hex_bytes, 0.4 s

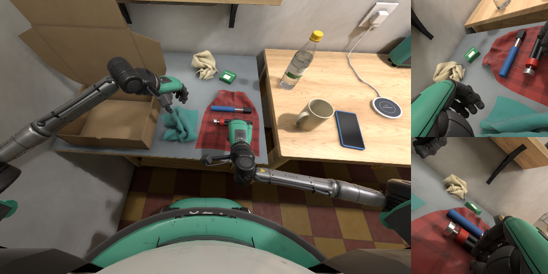R 98 519 293, 3 87 49, 6 -50 87, 3, tips 15 38 124, 21 56 125, 4 56 125, -12 57 121, -28 59 110. L -102 444 355, 0 100 1, -64 0 -77, 44, tips 15 -17 124, 21 -76 125, 4 -76 125, -13 -77 122, -28 -79 109. Base. Head 0 55. Camera 542, 0 89 45, 100 0 0

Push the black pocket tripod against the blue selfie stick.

804823818800800800F788008008008008008008008008008008008008008008008068037F88008008008A6800800800800800800800800800800800800800800800800800800800800
